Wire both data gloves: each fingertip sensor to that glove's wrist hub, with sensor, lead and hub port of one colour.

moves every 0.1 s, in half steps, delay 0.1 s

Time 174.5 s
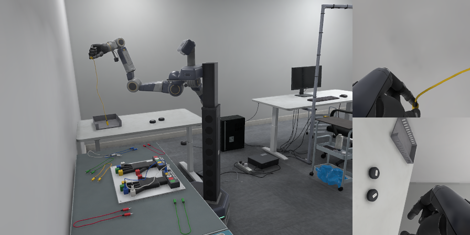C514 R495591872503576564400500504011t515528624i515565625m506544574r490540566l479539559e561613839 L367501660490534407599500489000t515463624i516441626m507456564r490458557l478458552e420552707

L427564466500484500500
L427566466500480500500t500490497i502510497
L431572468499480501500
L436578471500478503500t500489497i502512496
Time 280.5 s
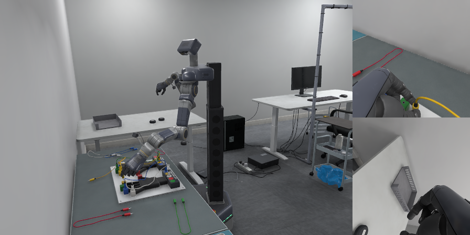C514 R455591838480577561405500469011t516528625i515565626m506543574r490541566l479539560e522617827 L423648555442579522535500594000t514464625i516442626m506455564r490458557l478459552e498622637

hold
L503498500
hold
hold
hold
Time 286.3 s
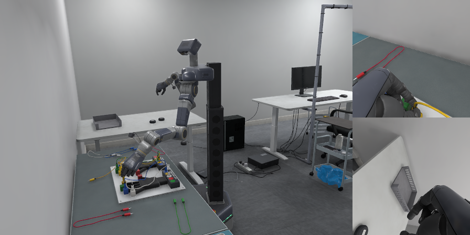C514 R455591838480577561405500469011t516528625i515565626m506543574r490541566l479539560e522617827 L423649556452586518535500594000t515463624i516446626m507457571r490460563l479461557e497622637

L503508500m500500497r500500497l500500498
L503514500501500499500m500500497r500500497l500500498
L503520503t500488496i501512496m500500497l500500498
L503524503502502496500t500486495i502514495m500500497r500499498l500499498
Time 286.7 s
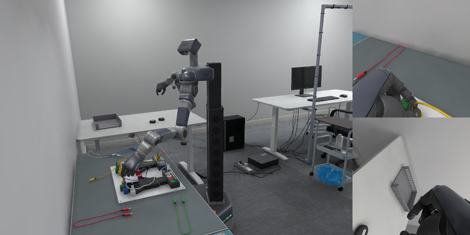C514 R455591838480577561405500469011t516528625i515565626m506543574r490541566l479539560e522617827 L423650555451586518535500594000t516463624i517446625m507457567r490460560l479460554e497621636

L503528503t501484494i503516494r500499498l500499498
L503528503t501482493i503518492m500499498
L504524504503500497500t501480492i503520491r499499499l500499499
Lt500479492i501521490m500499499
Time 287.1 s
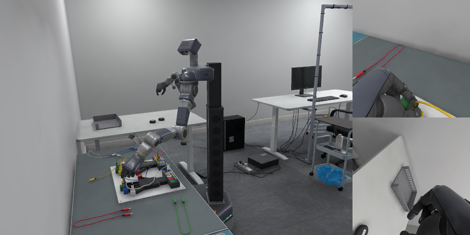C514 R455591838480577561405500469011t516528625i515565626m506543574r490541566l479539560e522617827 L424651555452586518536500593000t518462624i520447626m507456564r491459557l479459552e496621636

Li500521490m500499499r499499499
Lr500498499
hold
hold
L505514503
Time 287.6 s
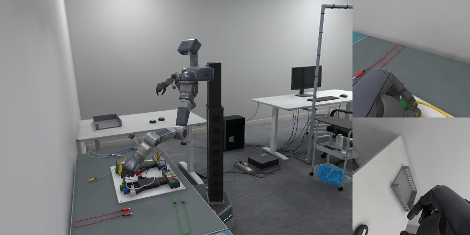C514 R455591838480577561405500469011t516528625i515565626m506543574r490541566l479539560e522617827 L423651555452586518536500593000t516462624i516447625m507455563r490457556l478459551e496621636

L503506503501500499500
L503500503500500500500
L504496502e507502499
L503496500500500500500e507500496
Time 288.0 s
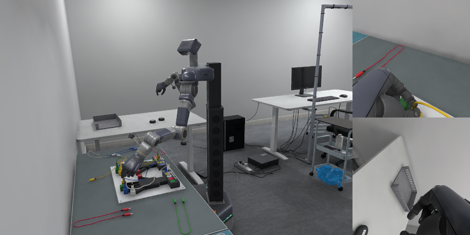C514 R455591838480577561405500469011t516528625i515565626m506543574r490541566l479539560e522617827 L423651556452586518536500593000t515462624i516446625m507455563r490457556l478459551e496622637

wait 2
Lt502482493i504519492m500500501
Lt501493497i501507497m500500502r500502503l500500502
Lt500505500i499493500m500501506r500501505l501502507
Lt500509501i499489500m500501506r500502506l500501505
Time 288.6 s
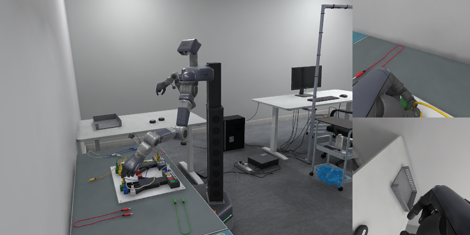C514 R455591838480577561405500469011t516528625i515565626m506543574r490541566l479539560e522617827 L423651555452586518536500593000t515462624i516446626m507455564r490458557l478459552e497622636

Lt500510501i499488500l500501503
Lt500507500i499492500r500500502l500500502
L501498501t500502500i499498500m499500502r500500502
Lr500500502
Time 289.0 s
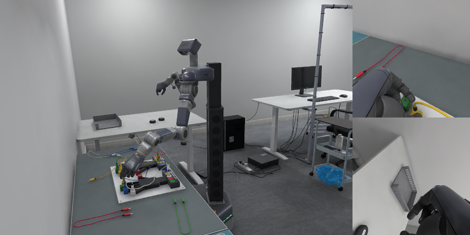C514 R455591838480577561405500469011t516528625i515565626m506543574r490541566l479539560e522617827 L423650555452586518535500593012t515472625i515434625m507456569r490459562l478460557e497622636

L506494500i500501500m500500502r500500502l500500501
L510484499m500500502r500500502
L517472495m500500502
L524458494499502499500m500500502l501501501
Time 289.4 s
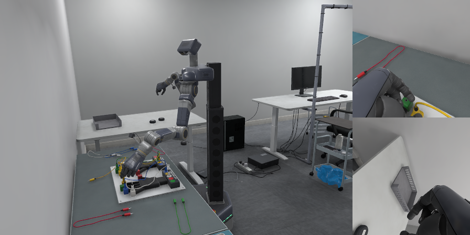C514 R455591838480577561405500469011t516528625i515565626m506543574r490541566l479539560e522617827 L424649555452586518536500593012t515472625i515434625m506456572r490459565l478460559e498622636

L526454499497506497500m500500502
L521458505496510493500
L514470506498510491500
L508486503
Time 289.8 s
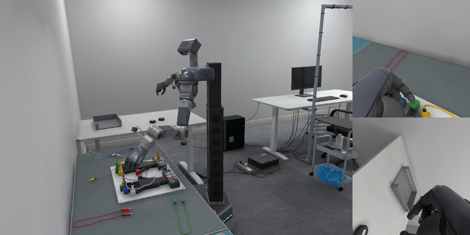C514 R455591838480577561405500469011t516528625i515565626m506543574r490541566l479539560e522617827 L429640555455587519539501592011t515472625i515434625m506456574r490459566l479461560e499621634

hold
hold
hold
B500501504
B500504513
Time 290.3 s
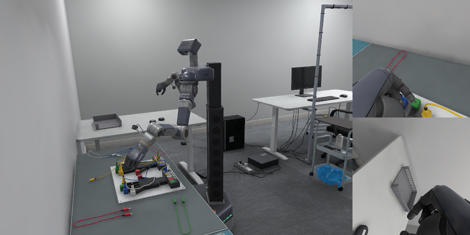C514 R455591838480577561405500469011t516528625i515565626m506543574r490541566l479539560e522617827 L430639555458588519541500591011t515472625i515435625m506456574r490459566l479461560e499620633

B499508527
B498513541
B498516553
B497519562
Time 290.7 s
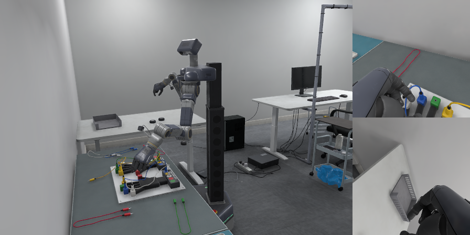C514 R449591831476577559407500463011t516528625i515565626m506543574r490541566l479539560e515617823 L440638548457589517536500593011t515472625i515435625m506456574r490459566l479461560e506620627

B497520568
B497521571
B497521570
B497520567
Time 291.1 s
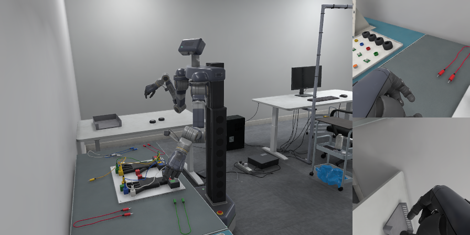C514 R432591803465577554416500446011t516528625i515565626m506543574r490541566l479539560e498617808 L479639523454588508517500599011t515472625i515435625m506456574r490459566l479461560e529620615

B497518561
B498516552
B499512541
B499508528
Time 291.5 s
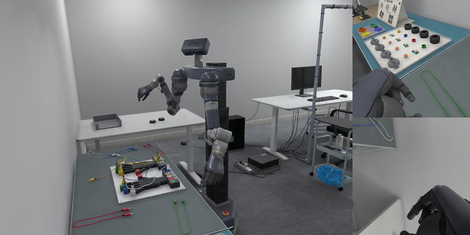C514 R420591769454577545430500429011t516528625i515565626m506543574r490541566l479539560e485617791 L526639507453588498495500600011t515472625i515435625m506456574r490459566l479461560e552620607

B499504513
B500502507
B502504515
B504508531
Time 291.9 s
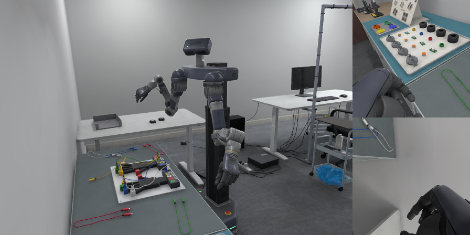C514 R418591760452577542434500425011t516528625i515565626m506543574r490541566l479539560e481617785 L539639504453588495490500599011t515472625i515435625m506456574r490459566l479461560e559620606

B505513544
B506516555
B507519563
B508520569
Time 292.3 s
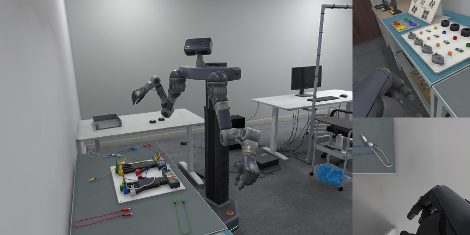C514 R412591739447577536444500417011t516528625i515565626m506543574r490541566l479539560e473617772 L565639500455589489477500597011t515472625i515435625m506456574r490459566l479461560e572620603

B508520571
B507520570
B507519566
B507517560
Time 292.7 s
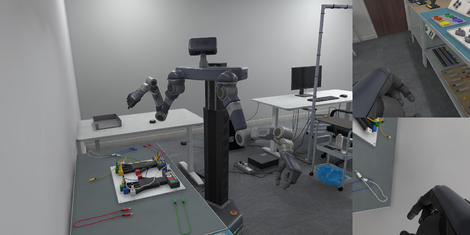C514 R411591700440577524463500407011t516528625i515565626m506543574r490541566l479539560e462617745 L611639500458588480457500590011t515472625i515435625m506456574r490459566l479461560e596620603

B506514550
B504511538
B502507525
B501503511
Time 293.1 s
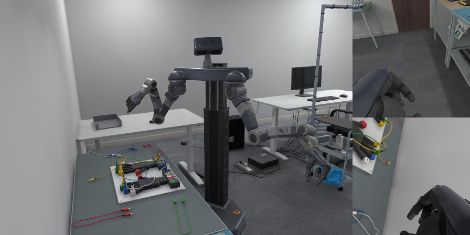C514 R415591672437577514478500402011t516528625i515565626m506543574r490541566l479539560e458617725 L644639506461588474443500582011t515472625i515435625m506456574r490459566l479461560e612620605

hold
hold
hold
hold
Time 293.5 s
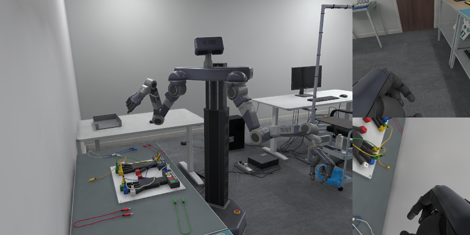C514 R415591670437577513480500402011t516528625i515565626m506543574r490541566l479539560e458617723 L648638508462588473442500581011t515472625i515435625m506456574r490459566l479461560e614620606

hold
hold
hold
hold
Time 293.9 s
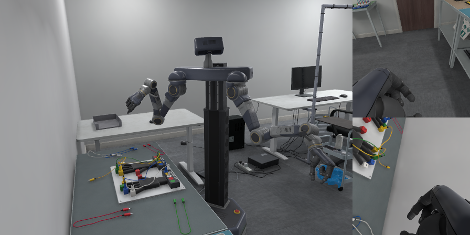C514 R415591669437577513480500402011t516528625i515565626m506543574r490541566l479539560e458617723 L648639507462588473442500581011t515472625i515435625m506456574r490459566l479461560e614620606

L495492507502506496500
R500502500 L491484514506512492500
R494512487501494501500 L485476519508518488500
R486524469500488503500 L479472524509524484500
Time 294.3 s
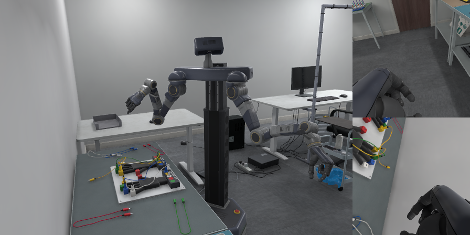C514 R415591669437576512481500402011t516528625i515565626m506543574r490541566l479539560e458617723 L646637509464591478447500585011t515472625i515435625m506456574r490459566l479461560e615620606

R479534452498486504500 L474470528510526481500
R474542440500482506500 L474468531510526481500
R471548432501478507500 L473468532510528481500
R470550428500478506500 L473466532508528479500
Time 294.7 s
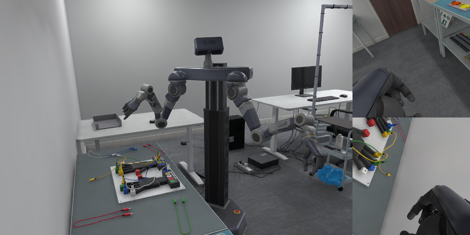C514 R410600657433574505493500400011t516528625i515565626m506543574r490541566l479539560e463622717 L641630516475596490464500593011t515472625i515435625m506456574r490459566l479461560e616620606

R469550426500478506500 L471466534505528479500
R467550425498478507500e504506486 L471466537505528479500
R467550425498478507500 L471468537505528479500
R467550425498478507500 L471468537503528479500
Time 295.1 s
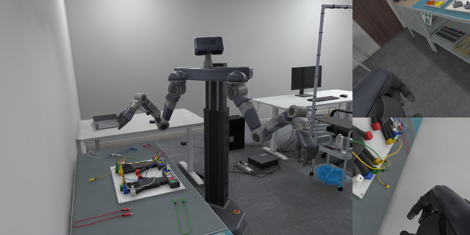C514 R403611639431572494509500400011t516528625i515565626m506543574r490541566l479539560e465625713 L635623524491600498485500599011t515472625i515435625m506456574r490459566l479461560e617620607

R467550425497480505500 L470468538501528477500
R466550426497480505500 L470468538500528479500
R466550426498478507500 L470468538500528479500
R466550426497478505500 L471468539500528479500
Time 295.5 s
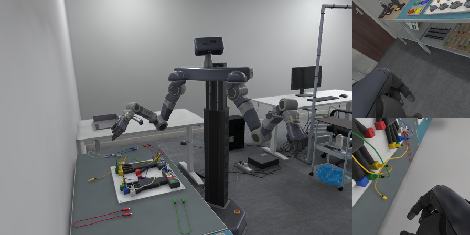C514 R395623622430569482525500403011t516528625i515565626m506543574r490541566l479539560e462625709 L629616532508600499507501600011t515472625i515435625m506456574r490459566l479461560e617621609

R466552426497480505500 L471468539497528479500
R464552427497480505500 L471468539495526480500
R466554429497480505500 L469468541495526480500
R464554430497480505500 L472468541494528478500e509500510
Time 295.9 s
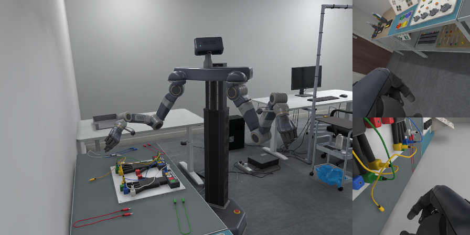C514 R387635605431566471540501408011t516528625i515565626m506543574r490541566l479539560e454621704 L623609540524597493527501596011t515472625i515435625m506456574r490459566l479461560e617622610

R466558432496480504500 L472468541493528480500
R467560436496482504500 L472468541493528480500
R469560447496484504500 L474468540491528481500
R473556457496488504500 L475470538490526482500
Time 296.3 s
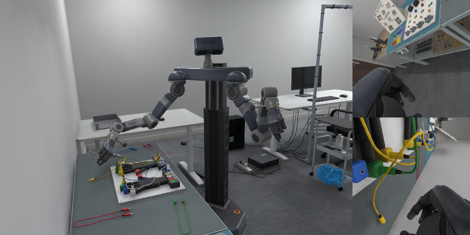C514 R380649589434563460552500415011t516528625i515565626m506543574r490541566l479539560e446615693 L617602548537591480548500588011t515472625i515435625m506456574r490459566l479461560e619622613

R480546472497492503500 L477470540488526481500
R487534485 L477468540487528482500
R495518494 L480470537487526485500e518496511
L484474530489522488500e527492516
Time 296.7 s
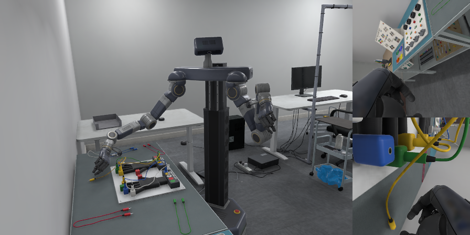C514 R376659583435562456557500418011t516528625i515565626m506543574r490541566l479539560e444613683 L612595556543582463565500576011t515472625i515435625m506456574r490459566l479461560e619622614

L489480523492518491500e523492514
R500498503 L492486515493512493500e515494511
L497492508496506496500e510498505
hold
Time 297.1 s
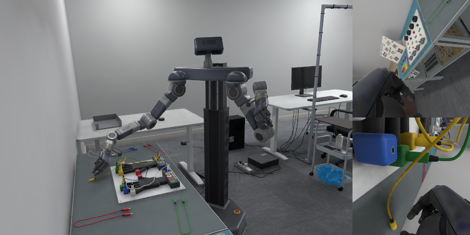C514 R376659583435562455557500418011t516528625i515565626m506543574r490541566l479539560e444613682 L609591560544576453574500568011t515472625i515435625m506456574r490459566l479461560e624621618

hold
L501500501
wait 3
R500496503
hold
hold
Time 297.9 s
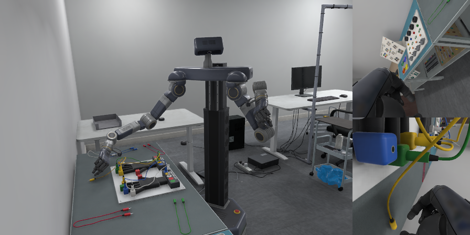C514 R376658583435562455557500418011t516528625i515565626m506543574r490541566l479539560e444613682 L609591560544576453574500568011t515472625i515435625m506456574r490459566l479461560e625621618

hold
R496510496497498500500t500502500i500499500
R492522491497496500500
R492528491497496500500
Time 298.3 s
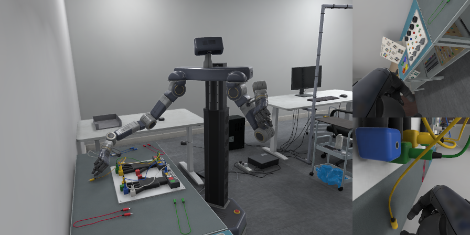C514 R375660583436561454557499418010t516529625i515565626m506543574r490541566l479539560e444612681 L609591560544576453574500568011t515472625i515435625m506456574r490459566l479461560e625621618

R492528494
R497522497499500499500t499500500
R500518500
R501512501
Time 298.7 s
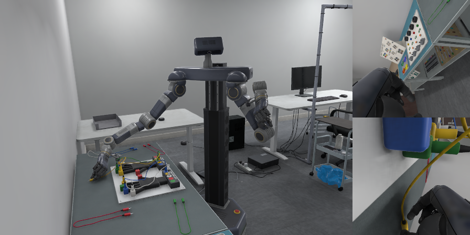C514 R374666581437561453558497419009t515530625i515564626m506543574r490541566l479539560e444610674 L609591560544576453574500568011t515472625i515435625m506456574r490459566l479461560e625621618

R501508501
R503508503t501500500
Rt502500500i500499500
hold
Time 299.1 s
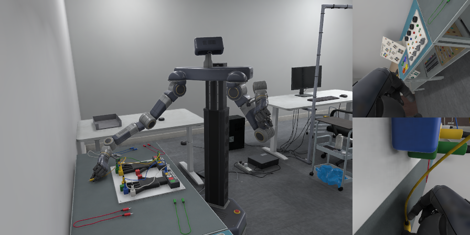C514 R374667581437561452558497419009t513530624i515564626m506543574r490541566l479539560e444609672 L609591560544576453574500568011t515472625i515435625m506456574r490459566l479461560e625621618

Rt503500500
Rt502504500i500495500
R503510503t502505500i501494500
R503512503i501494500
Rt501506500i501492500
Ri501492499
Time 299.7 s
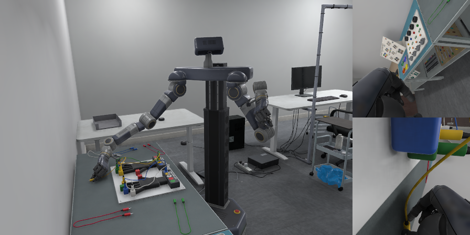C514 R374667581437560452559497419005t514533625i515561626m506543574r490541566l479539560e444609672 L610591560544576453574500568011t515472625i515435625m506456574r490459566l479461560e624621618

Rt501505500i501491499
Rt501504498i501491497
Rt502510496i502486495m501500497r500500498l500500498
Rt503516494i504481492r500500497
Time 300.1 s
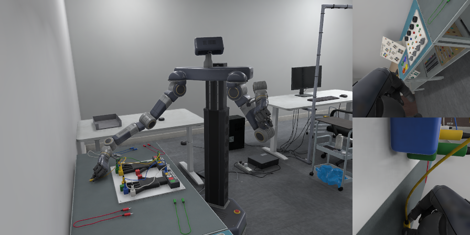C514 R374667580437560452559497419001t514535625i516558627m506543574r490541566l479539560e444609672 L610591560544576453574500568011t515472625i515435625m506456574r490459566l479461560e624621618

R500514508i503480492m500500497l501500497
Rm500500497r500500497
Rt502515495m500500497r500500497l501501497
R500510508m500500497
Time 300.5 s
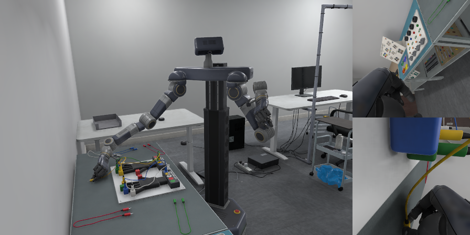C514 R374667580437560451559497419000t514536624i516557626m506544571r490541563l479539557e444609672 L610591560544577453574500568011t515472625i515435625m506456574r490459566l479461560e625621618

R505496509m500500497r499500497l500500498
R512478508504502496500m500500497l500500498e498510537
R527452503506506492500t502514495i503482493m500500497r500501497l500500498e494510551
R544436498509512489500t501510497i502487496m500500497l500501498e491504553
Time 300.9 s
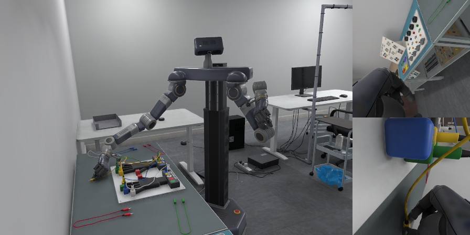C514 R375666581437562453558497419000t514536624i516557626m506544567r490541559l479540554e444611676 L609591559544576453574500568011t515472625i515435625m506456574r490459566l479461560e625621618

R557438495511516485500t501507498i502490497r500501498e495502539
R560446495511520479500m500501498r499501499l500501499e499502520
R561452493513522475500m500501499e498500507
R564454494511522474500i501491497m500501500e495496497
